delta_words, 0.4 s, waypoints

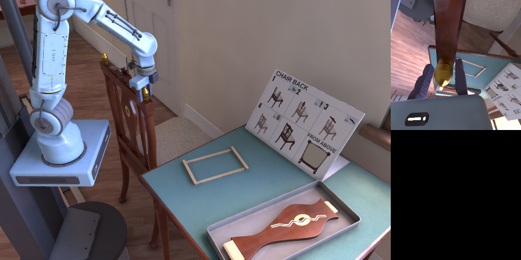R -184 664 1068, -1 100 -1, 54 1 84, 44. Base. Camera 1645, 0 62 78, 100 0 0

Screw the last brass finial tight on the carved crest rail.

R left 16 away 2 ccw 49 B500500500
